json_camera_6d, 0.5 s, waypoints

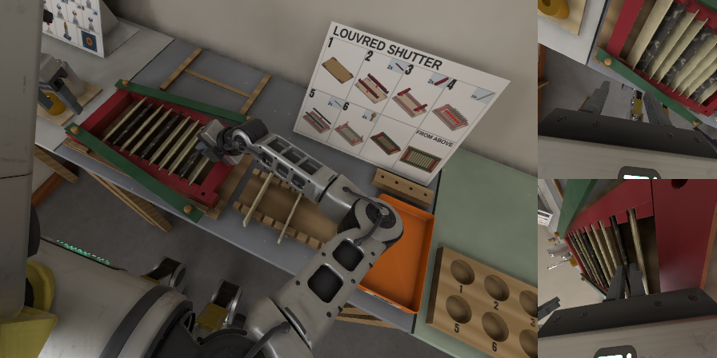R -179 -83 681, -67 3 74, 59 61 52, 10. L -458 -162 553, -5 45 89, 98 19 -3, 60. Base. Camera 1486, 6 -45 -89
{"right": {"position": [-0.179, -0.083, 0.681], "rotation": [0.437, -0.789, 0.432, 0.595, 0.614, 0.519], "gripper": 0.010}, "left": {"position": [-0.458, -0.162, 0.553], "rotation": [0.181, -0.871, 0.456, 0.982, 0.185, -0.035], "gripper": 0.060}, "base": [0.000, 0.000, 0.000]}

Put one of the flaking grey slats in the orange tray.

{"right": {"position": [-0.172, -0.084, 0.673], "rotation": [0.438, -0.789, 0.432, 0.595, 0.614, 0.519], "gripper": 0.000}, "left": {"position": [-0.458, -0.162, 0.553], "rotation": [0.181, -0.871, 0.456, 0.982, 0.185, -0.035], "gripper": 0.060}, "base": [0.000, 0.000, 0.000]}
